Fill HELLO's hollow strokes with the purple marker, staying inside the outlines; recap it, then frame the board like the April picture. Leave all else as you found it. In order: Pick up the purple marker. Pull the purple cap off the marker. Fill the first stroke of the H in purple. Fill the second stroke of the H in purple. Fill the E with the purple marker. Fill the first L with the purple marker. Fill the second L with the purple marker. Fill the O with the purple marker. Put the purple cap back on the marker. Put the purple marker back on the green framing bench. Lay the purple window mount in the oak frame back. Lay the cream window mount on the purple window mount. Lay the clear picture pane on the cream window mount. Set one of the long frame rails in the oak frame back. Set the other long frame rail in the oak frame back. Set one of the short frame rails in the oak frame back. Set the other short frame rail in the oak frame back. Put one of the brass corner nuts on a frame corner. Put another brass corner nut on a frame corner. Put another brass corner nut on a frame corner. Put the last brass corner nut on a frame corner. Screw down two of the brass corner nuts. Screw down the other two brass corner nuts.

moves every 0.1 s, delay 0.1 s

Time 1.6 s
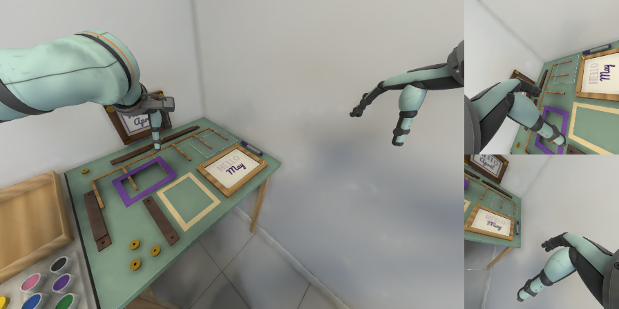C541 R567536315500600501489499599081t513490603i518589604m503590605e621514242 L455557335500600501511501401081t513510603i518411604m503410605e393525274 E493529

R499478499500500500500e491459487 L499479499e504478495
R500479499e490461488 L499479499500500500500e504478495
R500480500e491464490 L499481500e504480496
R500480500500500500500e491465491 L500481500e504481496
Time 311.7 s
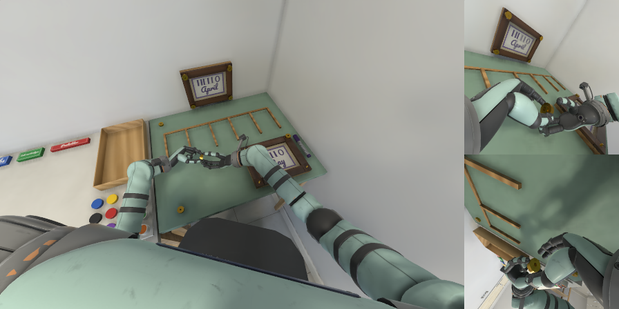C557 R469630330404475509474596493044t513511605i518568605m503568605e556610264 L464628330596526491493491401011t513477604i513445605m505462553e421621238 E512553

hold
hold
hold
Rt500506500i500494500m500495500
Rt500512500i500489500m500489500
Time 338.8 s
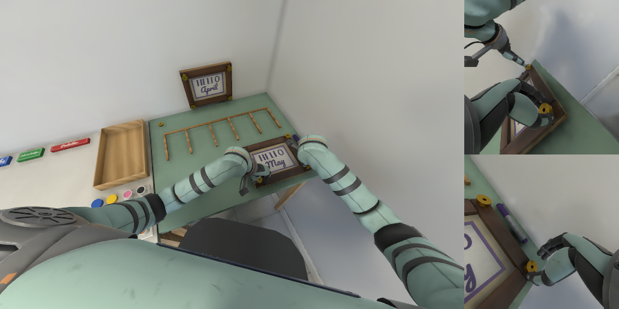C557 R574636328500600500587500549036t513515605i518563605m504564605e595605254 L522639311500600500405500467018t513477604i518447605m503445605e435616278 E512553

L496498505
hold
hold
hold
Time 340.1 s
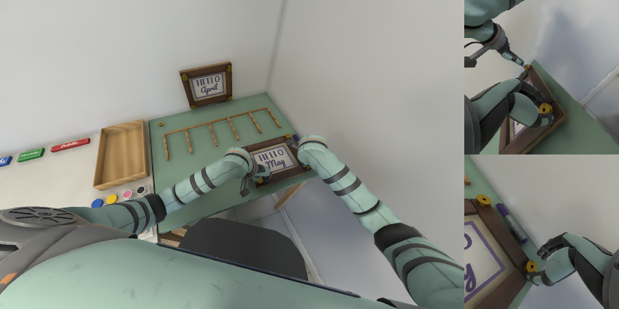C557 R574636328500600500587500549036t513515605i518563605m504564605e595605254 L523640310500600500406500467018t513477604i518447605m503445605e436617277 E512553

L499499500
L499499499
L499499498
hold
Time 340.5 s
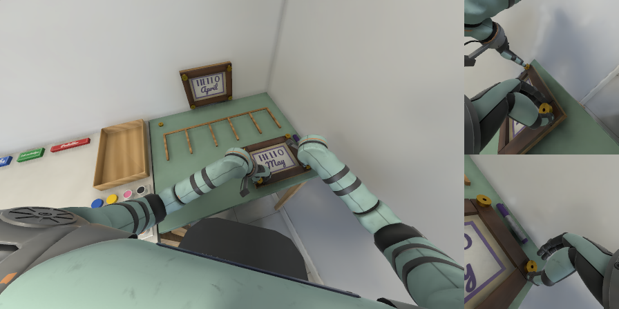C557 R574636328500600500587499549036t513515605i518563605m504564605e595605254 L523640310500600500406500467018t513476604i518447605m503445605e436617277 E512553

L500498498
L501498499
L501499500
L499500500
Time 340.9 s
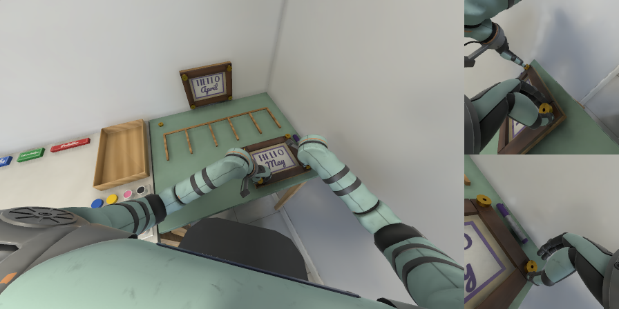C557 R574636328500600500587499549036t513515605i518563605m504564605e595605254 L523641310500600500406500467018t513477604i518447605m503445605e436617277 E512553

hold
L499500499
hold
hold
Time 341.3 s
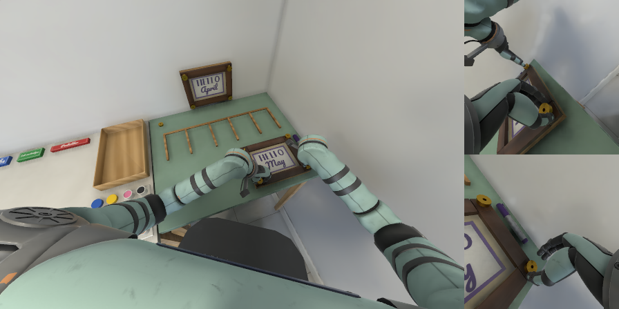C557 R574636328500600500587499549036t513515605i518563605m504564605e595605254 L523641310500600500406500467018t513476604i518447605m503445605e436617277 E512553

hold
Lt500495499i500503499m501502500
Lt499500500i500501500m500501500
Lt500501500i500499500m500499500
Lt500501500i500498500m500498500
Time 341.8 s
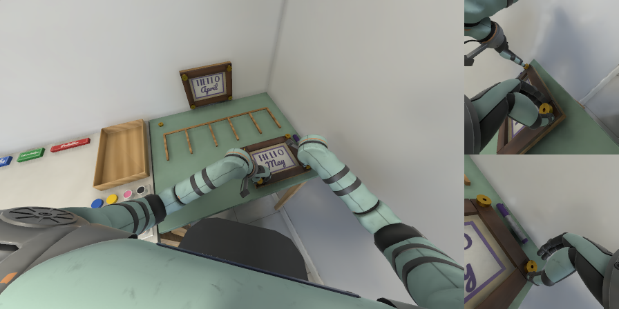C557 R574636328500600500587499549036t513515605i518563605m504564605e595605254 L523641310500600500406500467020t513478604i518446605m503445605e436617277 E512553

Lt500502500i500497500m500497500
Lt500503500i500497500m500497500
Lt500508500i500491500m500492500
hold
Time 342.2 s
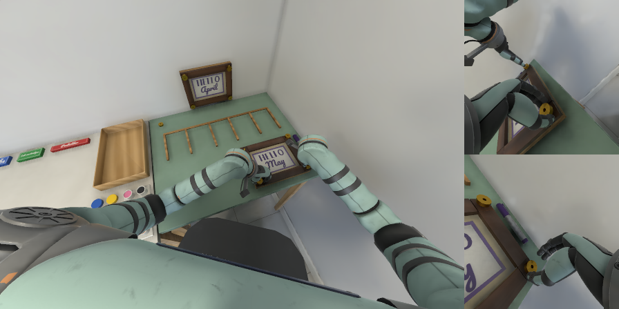C557 R574636328500600500587499549036t513515605i518563605m504564605e595605254 L523641310500600500406500467028t513481604i518441605m503440605e436617277 E512553

Li500493500m500494500
hold
hold
Lt500501500
L499497499
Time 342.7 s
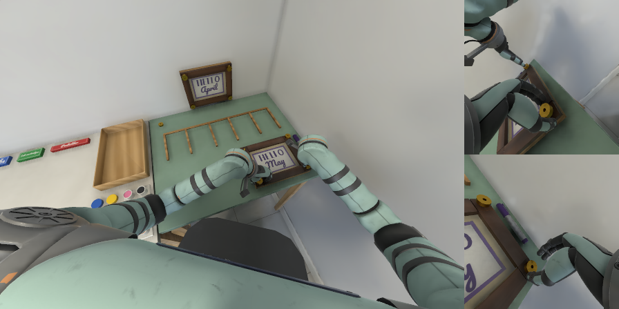C557 R574636328500600500587499549036t513515605i518563605m504564605e595605254 L523641310500600500406500467040t513486604i518435605m503434605e436617277 E512553

L499495499
L499491500
L500486500
L490487506500497500500
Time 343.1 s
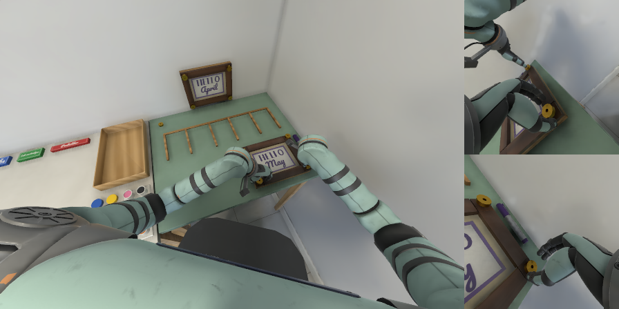C557 R574636328500600500587499549036t513515605i518563605m504564605e595605254 L523637310500600500406500467040t513487604i518434605m503434605e436617278 E512553

L473493518500493500500
L461497526500491500500
L457498528500490500500e473497498
L456500529500489501500e474496497
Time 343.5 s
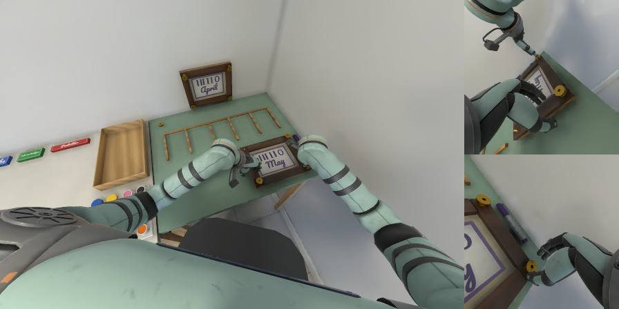C557 R575636328500600500587499549036t513515605i518563605m504564605e595605254 L508636320500600500410500456040t513487604i518434605m503434605e426615278 E512553

L457500529500489501500e475494498
L458499528500490500500e476493499
L459499528501490500500
L458499528501490500500
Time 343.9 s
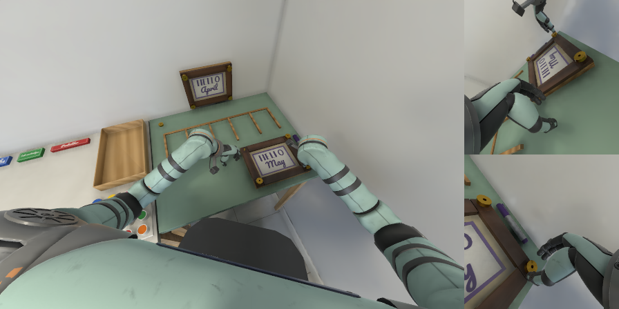C557 R575636328500600500587499549036t513515605i518563605m504564605e595605254 L490636333500600500419500442040t513487604i518434605m503434605e415613277 E512553

L458499528500490501500
L458499528500489501500
L458499528501489500500e486493500
L458498528501490500500e488493501
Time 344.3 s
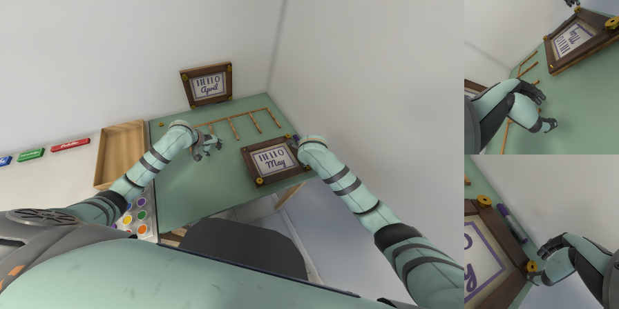C557 R575636328501600500587499549036t513515605i518563605m504564605e595604254 L469636348500600500430500428040t513487604i518434605m503434605e407609277 E512553

L459498528500490501500e489492503
L459499528500489501500
L458499528501489500500
L458499528501490500500
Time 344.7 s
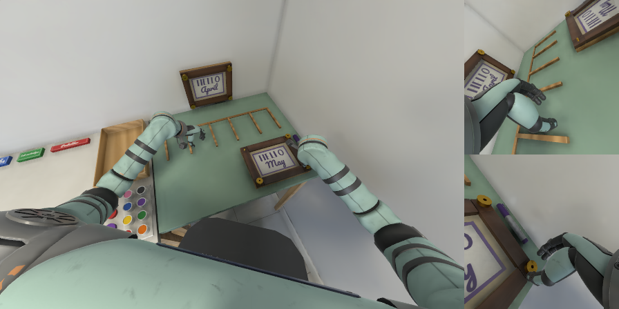C557 R575636328501600500587499549036t513515605i518563605m504564605e595605254 L453637359500600499441500419040t513487604i518434605m503434605e402605279 E512553

L459498528501490501500
L459498528500490501500
L459499528500490500500
L459498528501489500500e501492513
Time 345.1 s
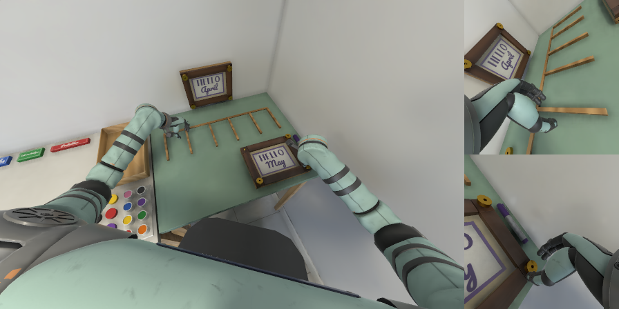C557 R575636328501600500587499549036t513515605i518563605m504564605e595605254 L432637374501600499456499410040t513487604i518434605m503434605e399600284 E512553

L459498528501489501500e503492515
L459499528501490501500
L459498528501490501500
L459498528500489501500
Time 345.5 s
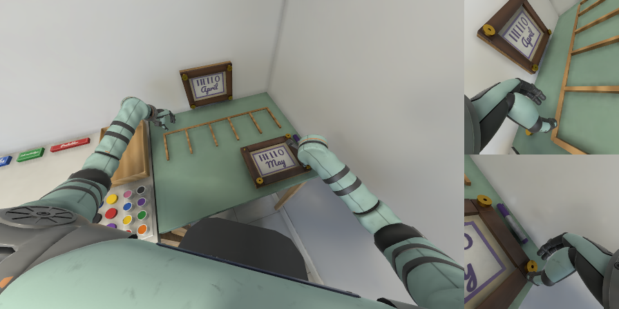C557 R575636328501600500587499549036t513515605i518563605m504564605e595605254 L413637387500600499470500405040t513487604i518434605m503434605e400595291 E512553

L459498528500489501500
L467504523501492501500
L481513514501495501500
L491515506
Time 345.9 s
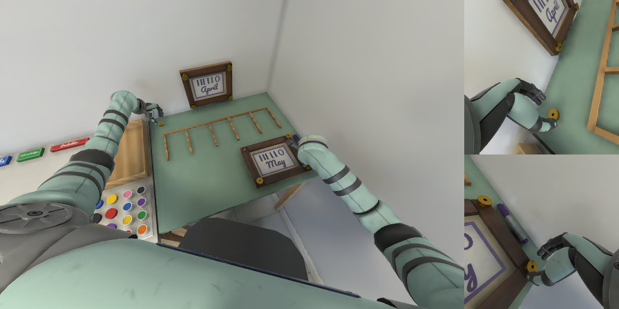C557 R575636327501600500587499549036t513515605i518563605m504564605e595605254 L401641395501600499481500402040t513487604i518434605m503434605e405588301 E512553

L497511502501499501500
L499505500500499501500
hold
hold
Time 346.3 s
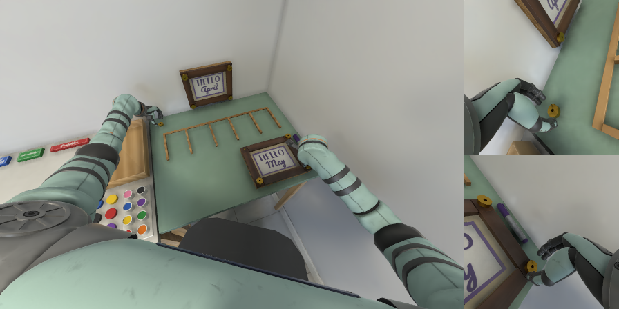C557 R575636328501600500587499549036t513515605i518563605m504564605e595605254 L400643396500600499482499402040t513487604i518434605m503434605e407587303 E512553

hold
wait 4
L502497498
hold
hold
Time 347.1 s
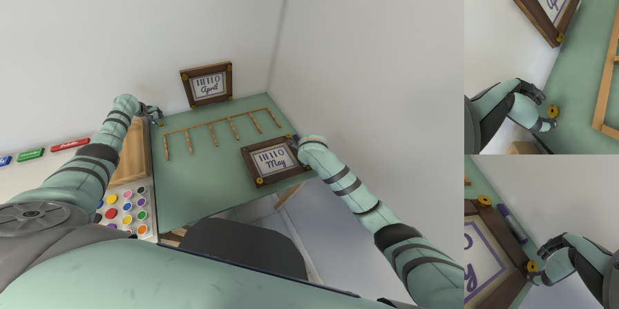C557 R575636328501600500587499549036t513515605i518563605m504564605e595605254 L401643396500600499481499402040t513487604i518434605m503434605e407587303 E512553

hold
L502504499501500500500
L504510499
L503510499
L502508499
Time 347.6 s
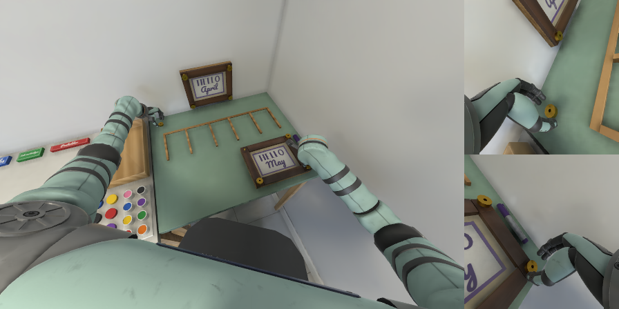C557 R575636328501600500587499549036t513515605i518563605m504564605e595605254 L401647396500600500481500402040t513487604i518434605m503434605e409587304 E512553

L501504499
hold
hold
Lt500497500i500503500m500503500
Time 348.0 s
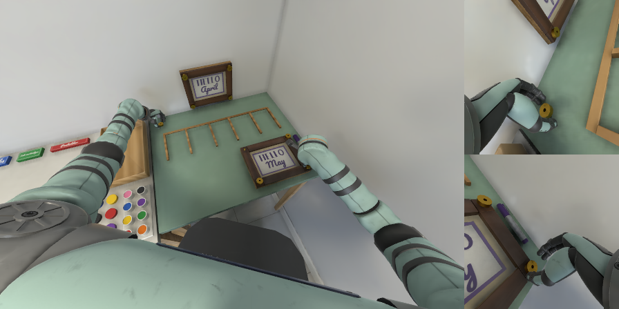C557 R575636328501600500587499549036t513515605i518563605m504564605e595605254 L401649396500600500481500402040t513487604i518435605m503434605e409587304 E512553

Lt500492500i500508500m500509500
Lt500488500i500511500m500512500
Lt500499500i500502500m500501500
Lt500495499i500503499m500501499
Lt501491498i499505499m500503499
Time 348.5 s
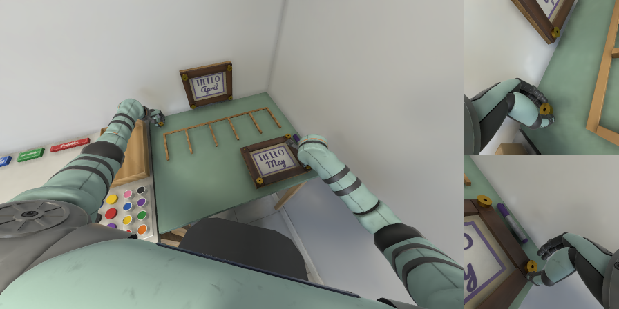C557 R575636328501600500587499549036t513515605i518563605m504564605e595605254 L401649396500600500481500402025t513480604i518442605m503442605e409587304 E512553

Lt501488498i499507499
Lt501491498
Li500507499m501504499
Lt500491498
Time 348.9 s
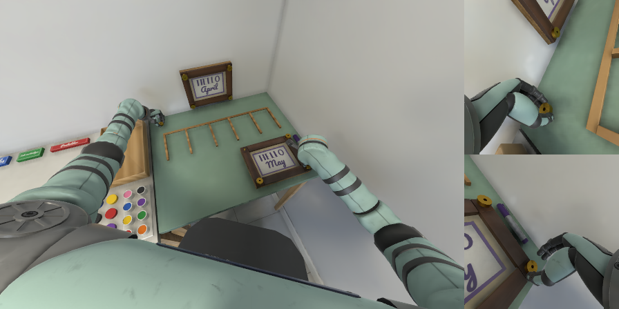C557 R575636328501600500587499549036t513515605i518563605m504564605e595605254 L401649396500600500481500402020t513476604i517444605m503443605e409587304 E512553

Li500507498
hold
hold
L501480498t501492498i500504499m500505499
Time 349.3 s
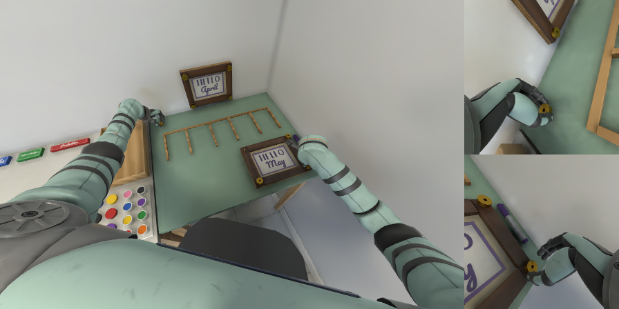C557 R575636328501600500587499549036t513515605i518563605m504564605e595605254 L401649396500600500481500402018t512476604i518447605m504444605e409587304 E512553

L504463497t501494499i500502500m500504499
L515464491t501493499
L529473486t501492498i499504499m500505499
L540485482t501490497i499505498m500505498
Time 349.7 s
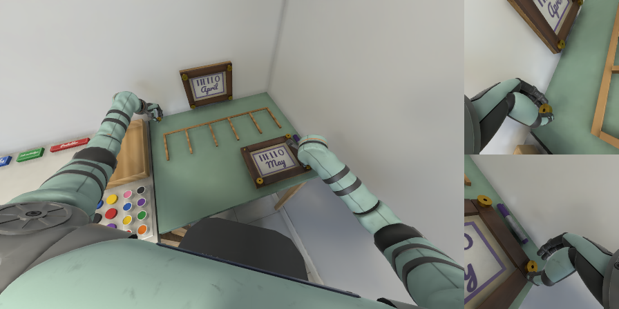C557 R575636327501600500587499549036t513515605i518563605m504564605e595605254 L406637394499600500482500402018t513476604i518446605m504444606e403590297 E512553

L545494480
L548498479
L548499479i500505499
L548499478
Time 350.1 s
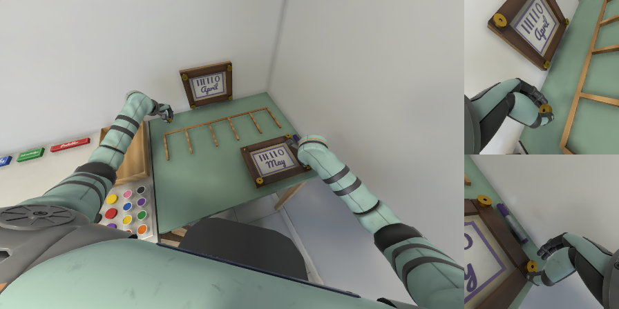C557 R575636328501600500587499549036t513515605i518563605m504564605e595605254 L425634386499600500482500402018t513475604i517446605m504444605e404598291 E512553

L547499479
L547499479
L547498479
L547498479
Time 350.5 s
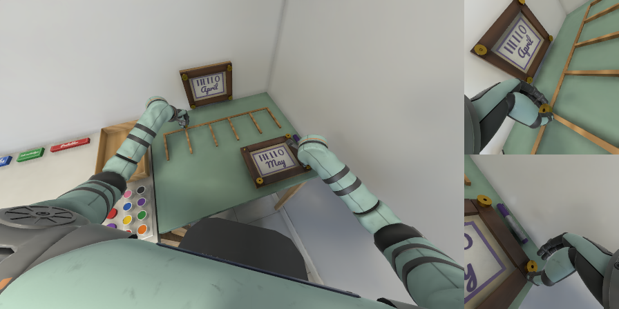C557 R575636328501600500587499549036t513515605i518563605m504564605e595605254 L446634377499600500482500402018t513475604i518446605m504444605e411604288 E512553

L546499479
L546499479
L546498480
L546498480
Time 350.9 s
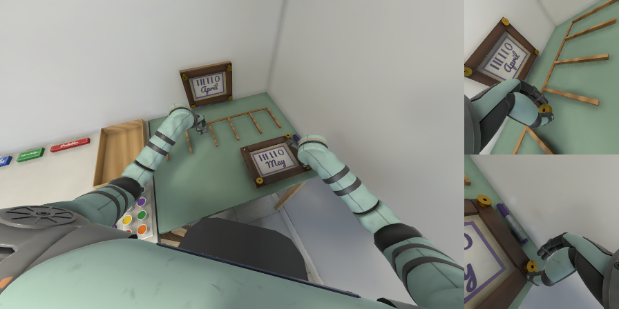C557 R575636328501600500587499549036t513515605i518563605m504564605e595605254 L469634367499600500482500402018t513475604i518446605m504444605e421609287 E512553

L546498479
L547498479
L547498479
L546499479t500492498i500504499e527502500
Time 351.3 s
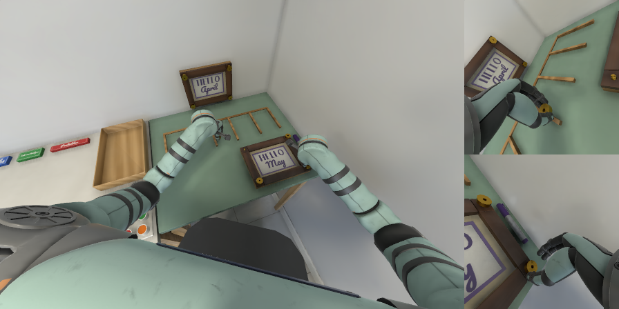C557 R575636328501600500587499549036t513515605i518563605m504564605e595605254 L487634359500600500482500402018t513475604i518446605m504444605e435613285 E512553

L544500480t500491497i500505498e517496508
L535504484e509493511
L523508489e506496506
L513507493i500504499e504498504
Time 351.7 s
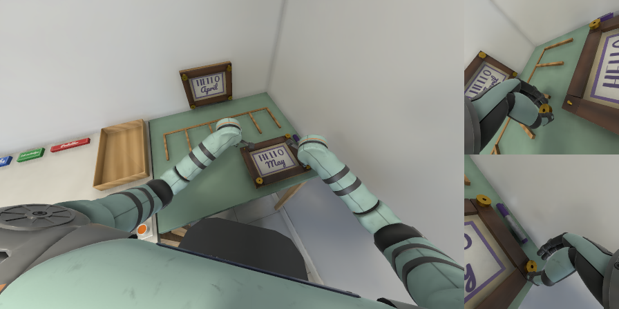C557 R574636328500600500587500549036t513515605i518563605m504564605e595605254 L504636352499600500482500402018t513476604i518447604m504444605e440611288 E512553

L507505496t501492499i500503500e501498504
L503501498500500499500t500494499i500502500m500504499e499498503
hold
Lt500493498
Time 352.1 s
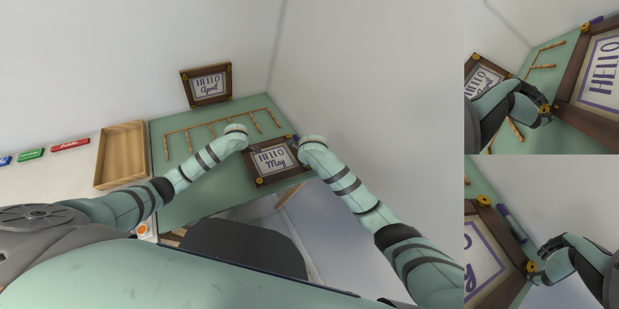C557 R574636328500600500587499549036t513515605i518563605m504564605e595605254 L507638350500600500482500402018t513476604i518446605m503444605e441611289 E512553

hold
hold
hold
L499499499
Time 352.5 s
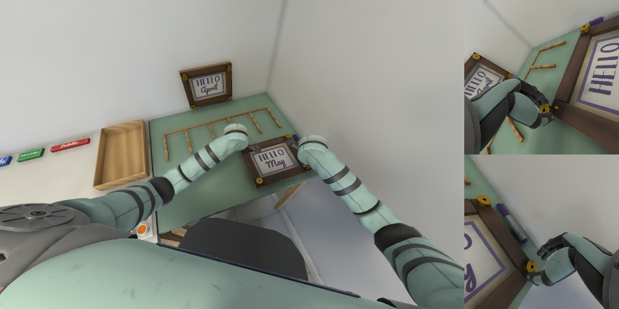C557 R574636328500600500587499549036t513515605i518563605m504564605e595605254 L507638350500600500482500402018t513476604i518446605m503444605e441611289 E512553

L498499499
L498499500
hold
hold
hold
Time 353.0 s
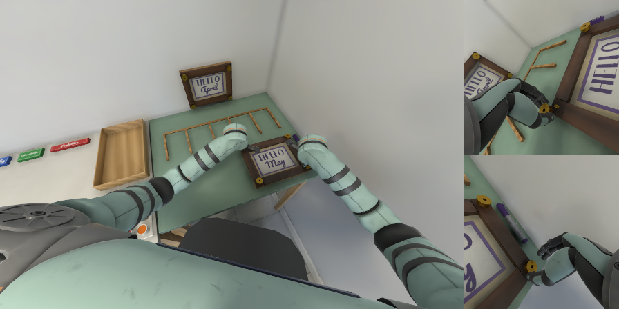C557 R574636328500600500587499549036t513515605i518563605m504564605e595605254 L507639351500600500482500402018t513476604i518446605m503444605e440611289 E512553

L508499499
L514499499e509494509
L510501500e503493511
L503502500e498495508
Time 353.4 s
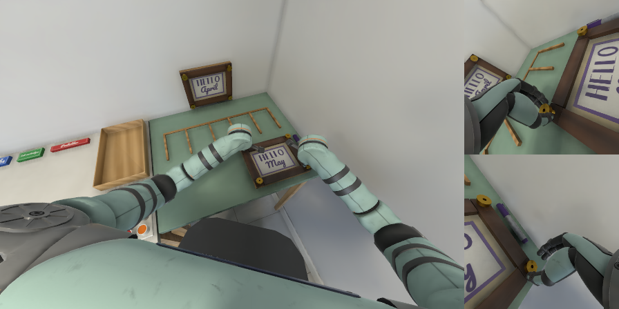C557 R574636328500600500587500549036t513515605i518563605m504564605e595605254 L511639351500600500482500402018t513476604i518446605m503444605e442609291 E512553

L499502499e497497504
L499501499
L499502499
L499503499t501493498i499504499
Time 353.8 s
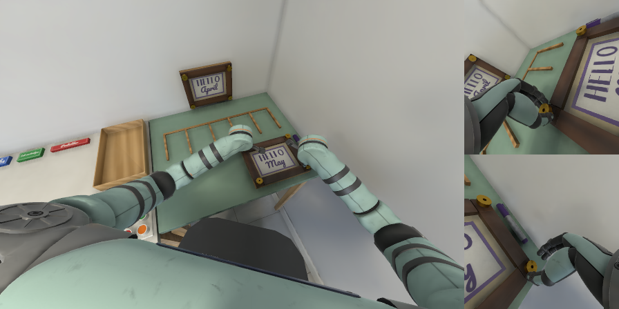C557 R574636328500600500587499549036t513515605i518563605m504564605e595605254 L511640351500600500482500402018t513475604i518446605m503444605e442609292 E512553

Lt501492498m500505498
Lt501491498i499505498m500506498
hold
hold
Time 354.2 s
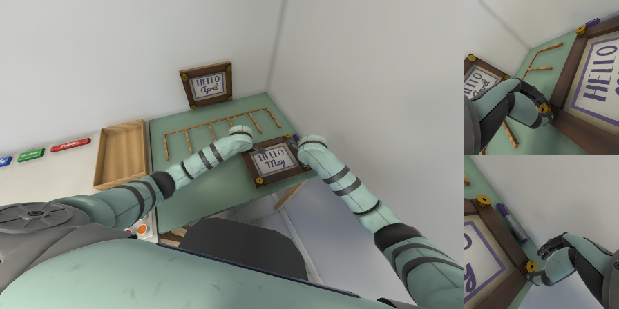C557 R574636328500600500587499549036t513515605i518563605m504564605e595605254 L511641351500600500482500402017t513475604i518447604m503444605e441609292 E512553

L499497499t500491498
L498493499
L493493499
L489495498
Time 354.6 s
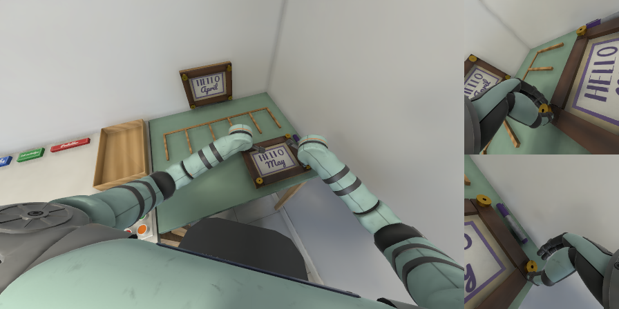C557 R574636328500600500587500549036t513515605i518563605m504564605e595605254 L509639351500600500482500402017t513475604i517447604m503445605e441609292 E512553

L490497498
L493498499
hold
L499498499
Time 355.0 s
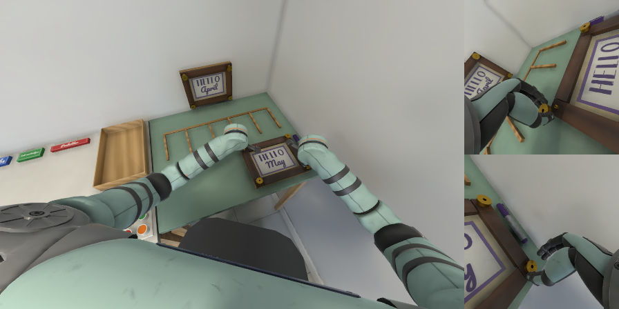C557 R574636328500600500587499549036t513515605i518563605m504564605e595605254 L507638350500600500482500402017t513475604i517447604m503445605e438609291 E512553

hold
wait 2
L508499498
L516500498t499491497i500504499
L512501499
